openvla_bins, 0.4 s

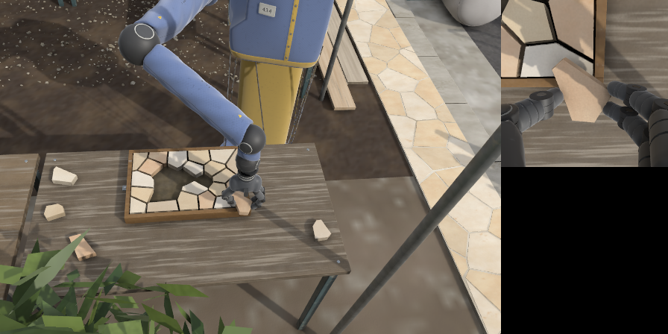R -26 129 1507, -7 57 82, 100 -1 9, 53, tips 0 -39 176, 15 39 178, -15 36 178. Base. Camera 1369, 9 -61 -79

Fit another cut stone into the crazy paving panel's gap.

81 103 137 137 97 79 64 128 128 128 128 128 128 128 128 128 128 128 128
